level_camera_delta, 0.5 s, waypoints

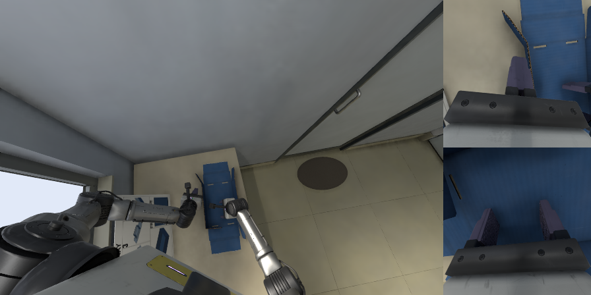R 13 976 14, -37 93 -4, -10 0 100, 64. L -136 900 96, 11 75 65, 99 -1 -16, 0. Base. Head 23 69. Camera 997, 0 93 36, 100 0 0

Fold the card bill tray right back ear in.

R500509498500500500500 L477537572503525500501 B500500500
